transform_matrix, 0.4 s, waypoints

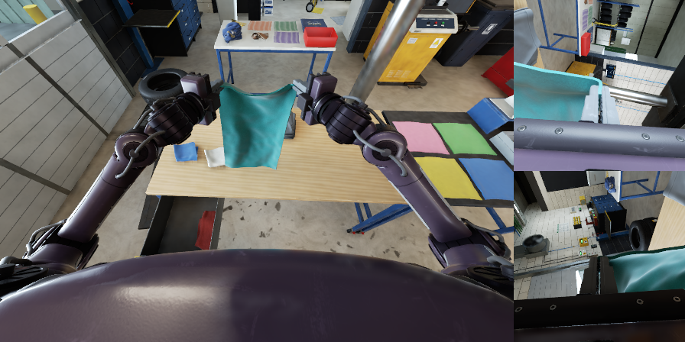R 584 -116 1352, 92 35 -16, -17 0 -98, 2. L 584 106 1352, 93 -33 -16, 17 0 98, 3. Base. Head 0 58. Camera 121 -1 1639, 53 0 -85, 0 -100 0
right matrix: 0.340 -0.174 0.924 0.584 -0.938 0.000 0.346 -0.116 -0.060 -0.985 -0.163 1.352; gripper: 0.002
left matrix: 0.324 0.173 0.930 0.584 0.944 -0.001 -0.329 0.106 -0.056 0.985 -0.164 1.352; gripper: 0.003
base: 0.000 0.000 0.000
head: 0.001 1.011

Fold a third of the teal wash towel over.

right matrix: 0.340 -0.173 0.924 0.586 -0.939 -0.001 0.345 -0.115 -0.059 -0.985 -0.162 1.352; gripper: 0.000
left matrix: 0.325 0.174 0.930 0.586 0.944 -0.003 -0.329 0.107 -0.055 0.985 -0.165 1.352; gripper: 0.000
base: -0.058 -0.003 -0.048
